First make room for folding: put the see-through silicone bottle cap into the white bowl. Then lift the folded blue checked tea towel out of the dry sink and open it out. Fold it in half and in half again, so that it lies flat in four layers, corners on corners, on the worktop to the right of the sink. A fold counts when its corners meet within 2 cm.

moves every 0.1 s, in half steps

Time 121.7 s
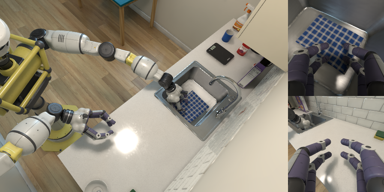C562 R468784339590542489488500401036t529469734i529531734m471531734r471469734e350699250 L609842410555581480465501406056t529540735i529459734m471459735r471541734e456764477

L500500490498514498500
L503500493497514496500
L501500494498512498500
L501498494500512498500
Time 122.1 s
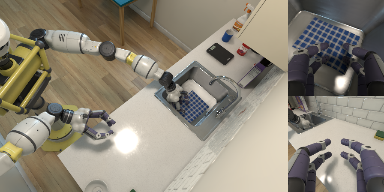C562 R468784339590542489488500401036t529469734i529531734m471531734r471469734e350699250 L609842408554580474456500410056t529541735i529459734m471459735r471541734e457765479

L501498492500512498500
L501502494499512496500
L501504496498510498500
L502510498498508498500
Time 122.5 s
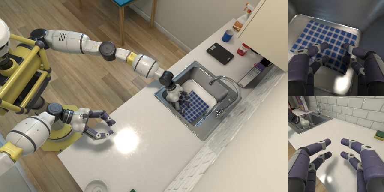C562 R468784339590542489488500401036t529469734i529531734m471531734r471469734e350699250 L609842406553579469449501414056t529541735i529459734m471459735r471541734e457766480

L501514496
L502518498500502500500
L500516498
L500514498
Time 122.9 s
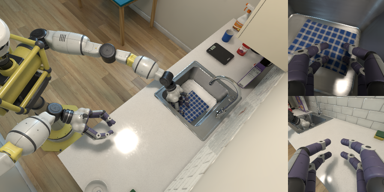C562 R468784339590542488487500401036t529469734i529531734m471531734r471469734e350699250 L609845406552579468446500416056t529541735i529459734m471459735r471541734e457769478

L500510502
hold
hold
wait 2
Lt500498499i500501499m500502499r500499500
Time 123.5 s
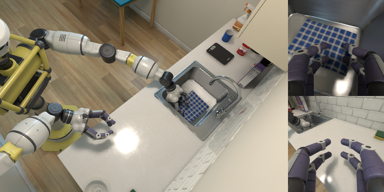C562 R468784339590542489487500401036t529469734i529531734m471531734r471469734e350699250 L609845406552579467447500415056t529540735i529459734m471459735r471541734e457769478

Lt500494498i500508498m500509497r500492498
Lt500487496i500518495m500519494r500482495
Lt500478493i500532489m500533489r500468489
Lt500504502i500495503m500495503r500504503
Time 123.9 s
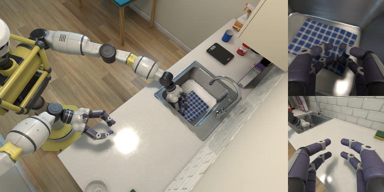C562 R468784339590542489487500401036t529469734i529531734m471531734r471469734e350699250 L609846406552579468447500415014t529522729i529483727m471483727r471518727e457770478

Li500485506m500483507r500515506
Lm500475508r500522508
Lm500486503r500516504
Lt500499500i500500501m500495501r500508502
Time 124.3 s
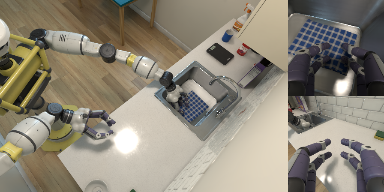C562 R468784339590542489487500401036t529469734i529531734m471531734r471469734e350699250 L609845406552579468447501415048t529537734i529464735m471462735r471535734e457769478

Lt500497499i500505499m500505499r500498500
Lt500499500i500502500m500502500r500500501
L500508498t500494499i500510497m500510497r500492498
Lt500500501i500501500m500501500r500500501
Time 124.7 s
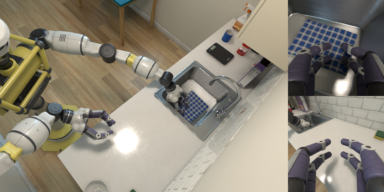C562 R468784339590542489487500401036t529469734i529531734m471531734r471469734e350699250 L609845406552579468447500415037t529533734i529470733m471468733r471531733e457769478

L502508500t500494498i500510497m500511497r500490497
Lt500501500i500496501m500498501r500502501
Lr500503501
Lt500502502m500494503r500506503
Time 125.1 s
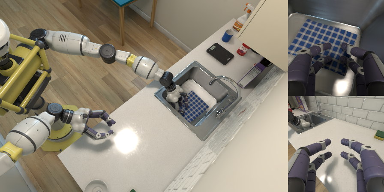C562 R468784339590542489487500401036t529469734i529531734m471531734r471469734e350699250 L609846406552579468447500415039t529533734i529468734m471469734r471530733e457770477

Lt500500501i500499501m500498502r500504502
Lt500497499i500506499m500505499r500497500
Lt500499500i500501500m500501500r500500501
Lt500495499i500507498m500508498r500494499
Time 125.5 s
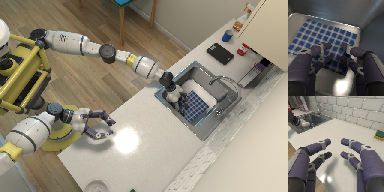C562 R468784339590542489487500401036t529469734i529531734m471531734r471469734e350699250 L609845406552579468447500415035t529531734i529470734m471470734r471529734e457770477

Lt500501501i500499501m500500501r500501501
Lt500494499i500509498m500509498r500491498
Lt500500501i500498501m500499501r500501501
Lt500496499i500505499m500506499r500495499
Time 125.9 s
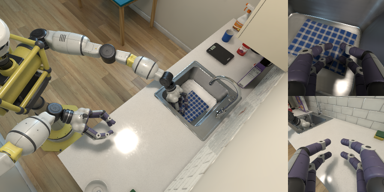C562 R468784339590542489487500401036t529469734i529531734m471531734r471469734e350699250 L609846406552579468447500415028t529528734i529474733m471475734r471525733e457770477

Lt500500501i500498502m500499501r500502502
Lt500495498i500506498m500506498r500495499
Lt500500501i500499501m500499501r500502502
Lt500494498i500509497m500508497r500493498
Lt500501501i500497501m500497501r500502501
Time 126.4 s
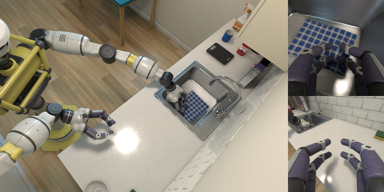C562 R468784339590542489487500401036t529469734i529531734m471531734r471469734e350699250 L609845406552579468447500415022t529525734i529477733m471477733r471523733e457770477

Li500497501
Lm500494502r500505502
Lm500496502
Lm500496502r500505503
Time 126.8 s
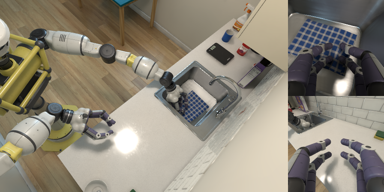C562 R468784339590542489487500401036t529469734i529531734m471531734r471469734e350699250 L609845406552579468447500415025t529526734i529475734m471474734r471524734e457770477

hold
Lr500505502
hold
Lm500499500r500502501
Lt500495498i500506498m500508497r500493498
L500510498t500498500i500501500m500502499r500499500
Lt500493498i500510497m500511497r500490497
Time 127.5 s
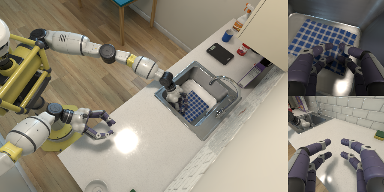C562 R468784339590542489487500401036t529469734i529531734m471531734r471469734e350699250 L609846406552579468447500415019t529523734i529478733m471477733r471522733e457770477

Lt500501501i500498501m500499501r500502501
Lt500495498i500508497m500509497r500491497
Lt500501502i500497502m500498502r500502502
Lt500494498i500509497m500509497r500491497
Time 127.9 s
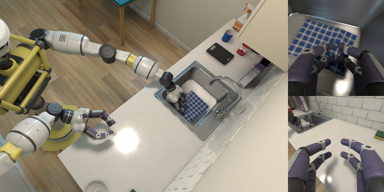C562 R468784339590542489487500401036t529469734i529531734m471531734r471469734e350699250 L609846406552579468447500415013t529520734i529481733m471481733r471518732e457770478

Lt500502502i500496503m500497502r500504503
Li500496502m500496502r500505503
Lm500494503r500508504
Lm500495502r500507503
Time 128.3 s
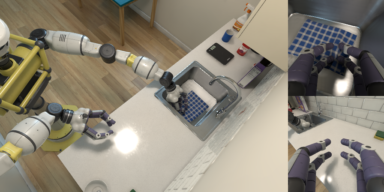C562 R468784339590542489487500401036t529469734i529531734m471531734r471469734e350699250 L609845406552579468447501415017t529521735i529479734m471480734r471519734e457770478

Lt500499500i500501500m500499501r500503502
hold
Lt500497499i500503499m500503499r500498500
Lt500488495i500516494m500516494r500485494
Lt500496498i500505498m500506498r500495498
Lt500489496i500516494m500516494r500484494
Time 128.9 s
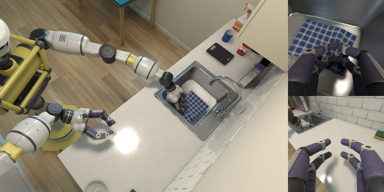C562 R468784339590542489487500401036t529469734i529531734m471531734r471469734e350699250 L609846406552579468447501415000t529513732i529489731m471486732r471512732e457770478

Lt500502501i500499501m500501500r500500501
Lt500494498i500510496m500513495r500488495
Lt500501503i500498504m500495503r500506503
Lm500495502
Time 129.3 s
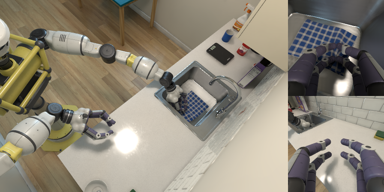C562 R468784339590542489487500401036t529469734i529531734m471531734r471469734e350699250 L609846406552579468447501415000t529513734i529489733m471486733r471513732e457770478

Lt500499502i500499503
Lt500495500i500504500
Lt500495500i500506500
Lt500494499i500506499
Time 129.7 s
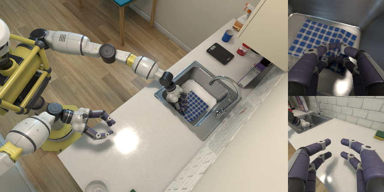C562 R468784339590542489487500401036t529469734i529531734m471531734r471469734e350699250 L609846406552579468447501415000t529511736i529489736m471484733r471514733e457770478

Lt500493497i500509496m500505499r500495499
Lt500480490i500529485m500525489r500476489
L500506500t500467481i500546471m500542477r500459477
L500500500t500462477i500554464m500548470r500453470
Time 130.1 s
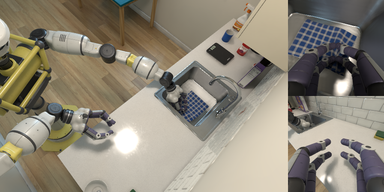C562 R468784339590542489487500401036t529469734i529531734m471531734r471469734e350699250 L609846406552579468447501415000t529508734i529490735m471487733r471511732e457770478

L500492500r500453471
L500484498
L500474500
L500468500m500548471
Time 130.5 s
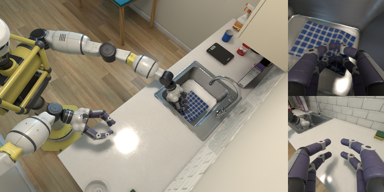C562 R468784339590542489487500401036t529469734i529531734m471531734r471469734e350699250 L609842406552579468447501415000t529508734i529490735m471487732r471511732e457768479

L500466502
L500468500
L500474500500500500500
L500478498
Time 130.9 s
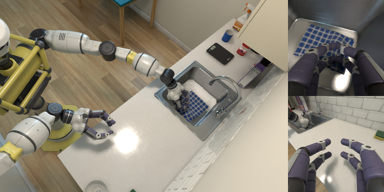C562 R468784339590542489487500401036t529469734i529531734m471531734r471469734e350699250 L609836406552579468447501415000t529508734i529490735m471487733r471511732e457764480

L500484500
L500488500
L500494500
hold
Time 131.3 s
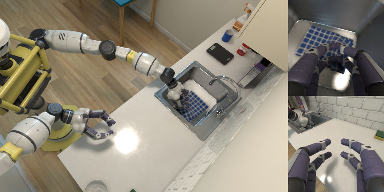C562 R468784339590542489487500401036t529469734i529531734m471531734r471469734e350699250 L609834406552579468447501415000t529508734i529490735m471487733r471511732e457763480

hold
hold
R500494500e509526480 L500494498e500494502
R500480500e519558458 L500480498e500494502
R502466498e524568451 L500462500e500488502
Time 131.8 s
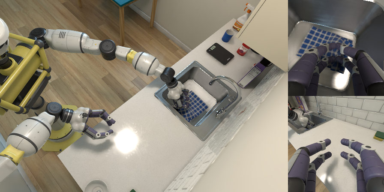C562 R468781339590543488487500401036t529469734i529531734m471531734r471469734e352705246 L609830405552579468447501415000t529508734i529490735m471487733r471511732e457762480

R502454498e521560456 L500452502e499482496
R502444500e518552462 L500446502e497474494
R502448498e515538473 L500448498e499470494
R502456498e513524481 L500458498e499470494
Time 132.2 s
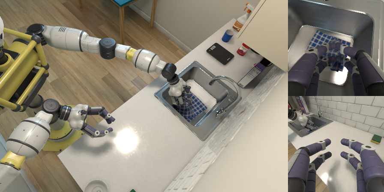C562 R468770339589543488487500401036t529469734i529531734m471531734r471469734e355714239 L609819406552579468446500416000t529508734i529490735m471487733r471511732e457757479

R502458500e512518486 L502458500e499470494
R500458500e510514488 L502458500e499470496
R500462500e511510492 L502462500e499472496
R500462500e511510492 L500462500e499472496
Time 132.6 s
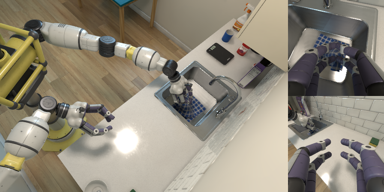C562 R468761339590543489488500401036t529469734i529531734m471531734r471469734e357716237 L609811406552579468447501415000t529508734i529490735m471487733r471511732e456751478

R502458500e511514494 L502458500e497468494
R500462500e511518494 L500462500e499472494
R500468500e511522496 L500466498e497476494
R502476500e512530498 L502476498e497482492
